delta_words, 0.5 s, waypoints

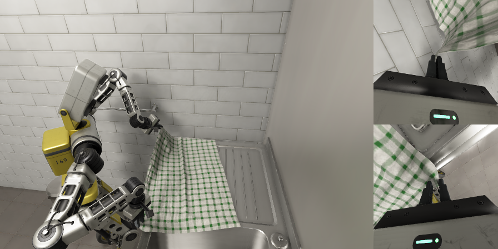R -223 840 542, -5 100 -4, -51 -6 -86, 17. L -183 728 1100, 47 62 63, -62 74 -26, 2. Camera 881, -1 54 84, 100 3 0

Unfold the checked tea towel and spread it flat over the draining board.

R up 17 tipaway 0 open 63 L right 0 tipaway 0 close 2
